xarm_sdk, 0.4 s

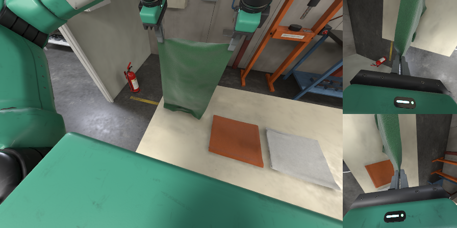R 592 -54 1305, 36 0 -93, 93 0 36, 4. L 592 211 1299, 36 0 -93, -93 0 -36, 4. Base. Head 17 54. Camera 125 22 1491, 55 17 -82, 30 -95 0
right.set_servo_cartesian([591.9, -53.9, 1305.2, 158.6, -0.3, 90.0])
right.set_gripper_position(31)
left.set_servo_cartesian([592.4, 211.3, 1299.3, -158.8, -0.3, -89.8])
left.set_gripper_position(33)
base.move(0.0, 0.0, 0.0)
head.move(17.3, 54.5)

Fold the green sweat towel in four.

right.set_servo_cartesian([549.7, -53.7, 1266.3, 164.4, -0.3, 90.0])
right.set_gripper_position(0)
left.set_servo_cartesian([550.5, 210.7, 1259.9, -165.0, -0.3, -90.2])
left.set_gripper_position(0)
base.move(0.0, -0.1, 0.0)
